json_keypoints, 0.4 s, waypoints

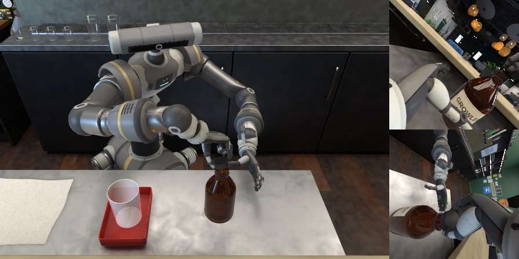R 745 -214 231, 44 -2 -90, 7 100 1, 37, tips 13 13 104, 20 63 105, 5 62 105, -9 35 48, -18 35 43. L 754 -123 108, 0 -100 -9, -100 0 0, 81, tips 13 28 92, 18 -106 93, 3 -107 94, -11 -107 91, -25 -102 73. Camera 1132 -704 838, -56 55 -62, 71 71 0
{"right": {"points": [692.8, -211.7, 339.2, 743.4, -242.3, 231.0, 747.1, -185.8, 231.6], "thumb": [13.1, 13.2, 104.5], "index": [20.2, 62.5, 105.3], "middle": [5.4, 62.4, 104.9], "ring": [-8.7, 35.0, 47.7], "little": [-18.2, 34.6, 43.3]}, "left": {"points": [754.1, -3.8, 118.7, 703.7, -123.3, 108.2, 804.3, -123.4, 108.2], "thumb": [13.2, 27.7, 92.3], "index": [17.7, -106.1, 93.0], "middle": [3.3, -106.6, 94.0], "ring": [-10.8, -107.2, 91.4], "little": [-24.8, -102.3, 73.4]}}

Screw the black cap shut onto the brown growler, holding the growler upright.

{"right": {"points": [693.0, -211.7, 339.1, 743.9, -235.1, 230.9, 746.7, -193.4, 231.3], "thumb": [14.5, 31.8, 100.7], "index": [18.9, 51.9, 103.2], "middle": [5.3, 52.9, 102.1], "ring": [-8.9, 35.1, 47.5], "little": [-17.7, 33.8, 43.2]}, "left": {"points": [754.1, -16.4, 116.8, 703.8, -136.0, 106.3, 804.4, -136.0, 106.4], "thumb": [13.2, 23.7, 94.3], "index": [17.7, -104.1, 94.0], "middle": [3.3, -106.0, 94.6], "ring": [-10.8, -106.2, 92.4], "little": [-24.8, -101.3, 74.4]}}
